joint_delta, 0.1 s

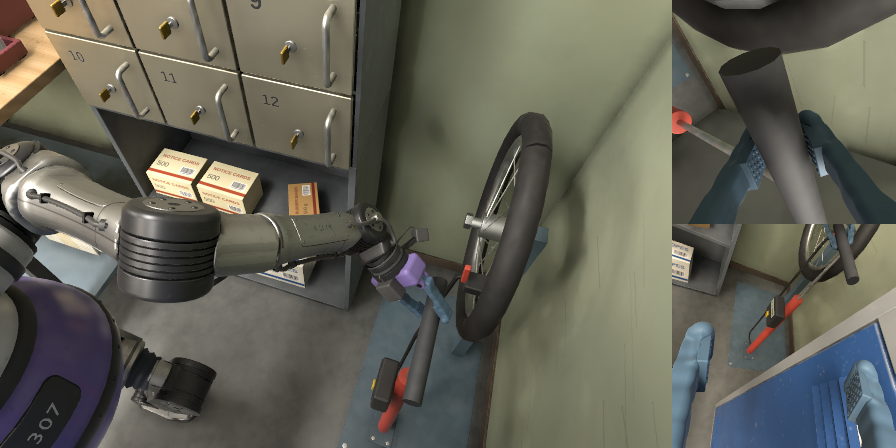R joints 25 17 -13 135 63 -93 149, 398 -73 893, 31 79 -53, 94 -19 28, 100. L joints 110 -15 136 92 130 56 -15, 656 357 790, 75 -19 -63, 64 0 77, 22. Torso joints 78. Camera 590 16 1492, -18 54 -82, 95 32 0

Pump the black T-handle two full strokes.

R507498496493498498502500 L465509508476503481499478 T498
